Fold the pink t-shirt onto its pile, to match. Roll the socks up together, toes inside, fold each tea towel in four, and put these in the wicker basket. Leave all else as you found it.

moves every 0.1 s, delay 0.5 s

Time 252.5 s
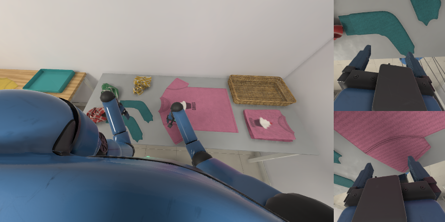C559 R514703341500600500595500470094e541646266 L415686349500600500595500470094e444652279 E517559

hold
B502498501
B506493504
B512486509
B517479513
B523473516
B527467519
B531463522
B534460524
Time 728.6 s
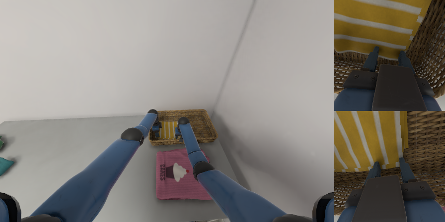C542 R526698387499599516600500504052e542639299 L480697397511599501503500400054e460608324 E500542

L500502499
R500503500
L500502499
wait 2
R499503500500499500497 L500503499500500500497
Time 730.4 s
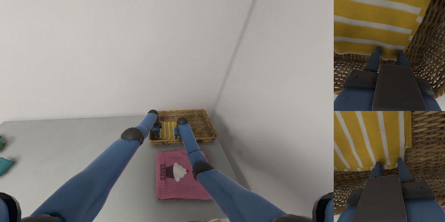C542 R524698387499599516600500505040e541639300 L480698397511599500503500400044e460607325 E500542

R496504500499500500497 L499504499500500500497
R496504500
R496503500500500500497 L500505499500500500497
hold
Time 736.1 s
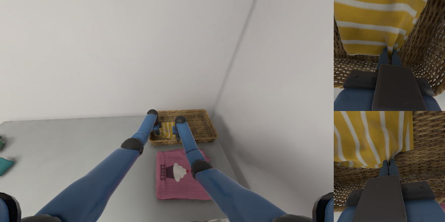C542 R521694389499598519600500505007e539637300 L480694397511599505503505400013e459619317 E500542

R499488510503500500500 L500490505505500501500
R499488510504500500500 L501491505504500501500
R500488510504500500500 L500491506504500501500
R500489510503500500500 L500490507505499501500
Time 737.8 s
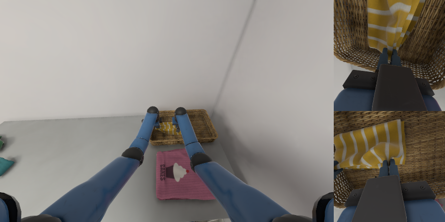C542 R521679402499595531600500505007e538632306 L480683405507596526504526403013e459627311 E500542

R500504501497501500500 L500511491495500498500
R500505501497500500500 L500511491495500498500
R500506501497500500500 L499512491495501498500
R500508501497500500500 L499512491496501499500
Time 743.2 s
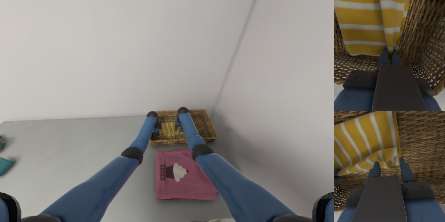C542 R526687402498599517600500508052e541625313 L480694395510599511503510401013e458628311 E500542

R512475495506500500500 L502461502509499503500
R511478494506499501500 L502461501510498501500
R510481493507498502500 L501462500510497499500
R510483490507497502500 L500461499511496497500
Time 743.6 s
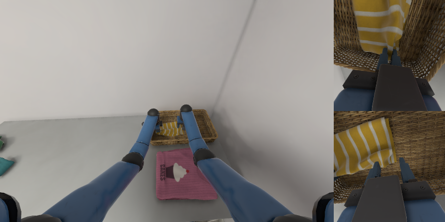C542 R532675401498597525600500508052e543630309 L482678396506597523504523403013e459633306 E500542

R510484488507496502500 L501461496512496496500
R509485486507496503500 L501461494511496496500
R508486484507496503500 L501461493511495496500
R508487483507496503500 L501462492511495496500
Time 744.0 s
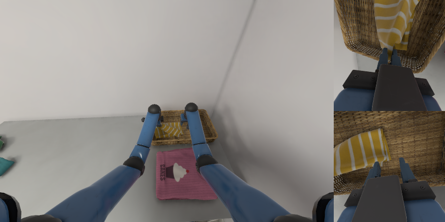C542 R537665398496594535599501510052e546636303 L483661396504592538507537408013e460635302 E500542

R507488483507495503500 L500462491512495496500
R507489482507495502500 L500462490512495496500
R506489481507496502500 L500462490512495495500
R504490482507496503500 L500465490509496493500
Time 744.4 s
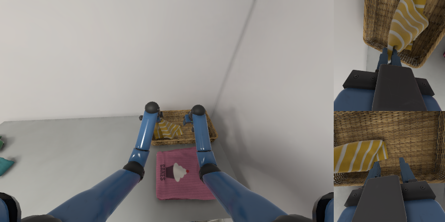C542 R541659391490589545599503517052e550642295 L483644393507584554516552416012e460639298 E500542

R503491483507495503500 L500467491507496490500
R502491484506495503500 L500468491505496488500
R502491484506495503500 L499470491504496487500
R501492483506495503500 L498471491503496487500
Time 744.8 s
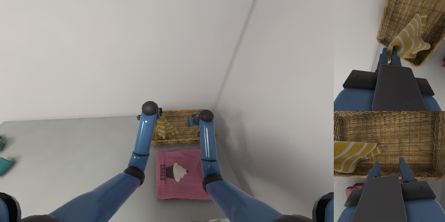C542 R543654384484584552597504523052e552648286 L483629390508574567525564427012e461641295 E500542

R501492483506495504500 L497470490503496486500
R501492483506495504500 L497471489503496486500
R502493483506495503500 L496472489503496486500
R501493483506494503500 L495473490503496487500
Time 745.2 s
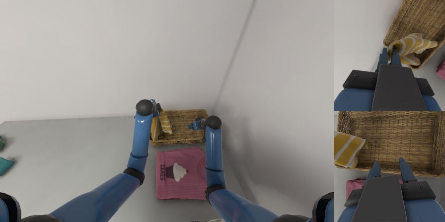C542 R544650376475576560595506532052e554652278 L483614385516565574542563435012e460640296 E500542

R501493484506495503500 L494474490503496487500
R501494484506495503500 L493475489504496486500
R500495483506495503500 L493476489504497486500
R500496485505496503500 L494479490503497488500
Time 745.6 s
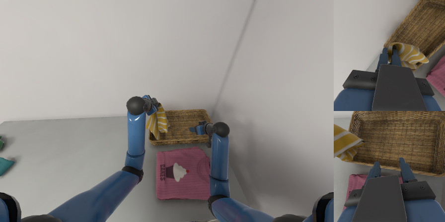C542 R545646369467569564591507540052e556655270 L481601380524557578559555441012e458639299 E500542

R500497488504496502500 L494483492502497491500
R500498491503497501500 L496488494502498493500
R500499494502498501500 L497492497501499495500
R500500497
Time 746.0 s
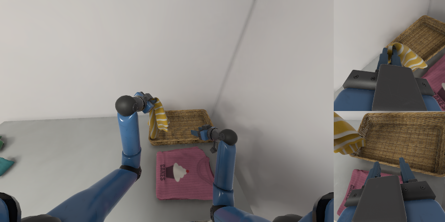C542 R545644361459561567588507547052e556657261 L478590376531547583572545447012e456638301 E500542

hold
hold
hold
hold
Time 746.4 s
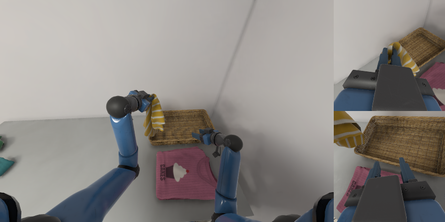C542 R545643358455558568586507551052e556658257 L476586374533543584578539450012e454637302 E500542

B499503500
B498507501
B496512501
B494518501
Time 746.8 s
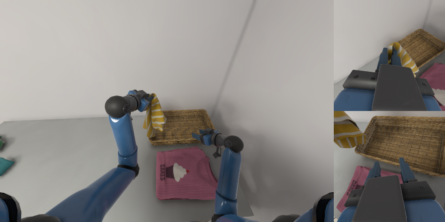C542 R545643358455558568586507551052e556658256 L476586374533543584578539450012e454637302 E500542

L497499498 B492523501
B491527502
B489531503
B488536503
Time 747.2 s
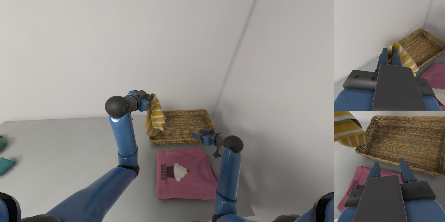C542 R545644358455558568586507551052e555658256 L476586373533543584578539450012e453637302 E500542

B487539503
B486543503
B484546503
B483548504
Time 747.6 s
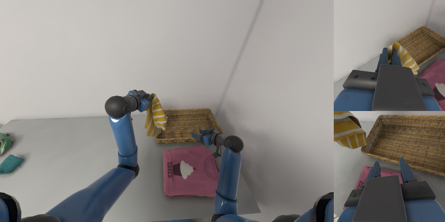C542 R545643358455558568586507551052e557658257 L476586373533543584578539450012e455637302 E500542

B482551504
R500499499 B482553504
B482554504
B482554504
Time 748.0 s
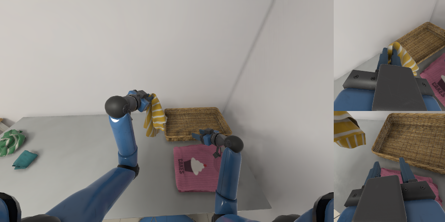C542 R545643358455558568586507551052e555658256 L476586373533543584578539450012e453637302 E500542

B481555504
B481555504
B482554504
B482553504
